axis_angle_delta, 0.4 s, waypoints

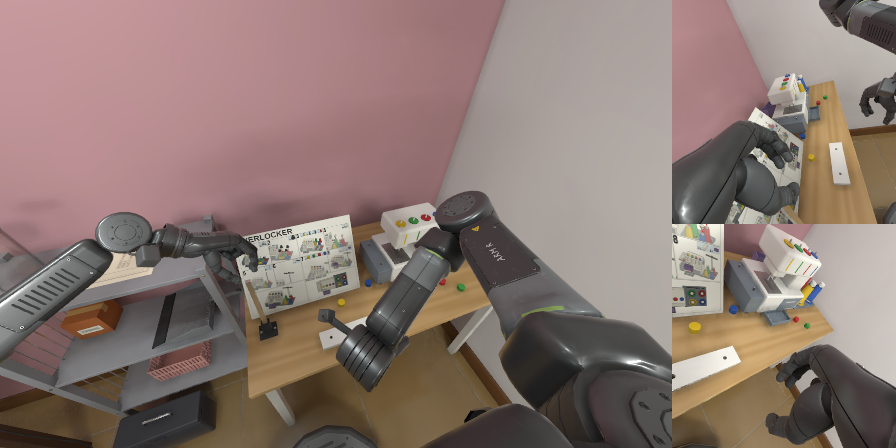R 252 -200 202, 0 0 -100, 50 -87 0, 40, tips 15 19 125, 24 74 125, 6 75 126, -10 40 66, -21 39 60. L 450 63 364, -21 -29 -93, -41 89 -19, 25, tips 15 -27 125, 23 -67 125, 6 -67 125, -10 -40 66, -22 -39 60. Base. Camera 72 -28 780, 72 -26 -64, -33 -94 0

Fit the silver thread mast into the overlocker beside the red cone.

right position: 0.0 0.0 0.0; gripper: 4.1; thumb: 0.0 -0.1 0.0; index: 0.0 -0.1 0.0; middle: 0.0 -0.1 0.0; ring: 0.0 0.0 -0.1; little: 0.0 0.0 0.0
left position: 1.2 0.4 -1.3; rotation: -0.48 0.47 0.74 24.9; gripper: 2.5; thumb: 0.0 0.0 0.0; index: 0.0 0.0 0.0; middle: 0.0 -0.1 0.0; ring: 0.0 0.0 0.0; little: 0.0 0.0 0.0
base: 0.0 0.0 0.0
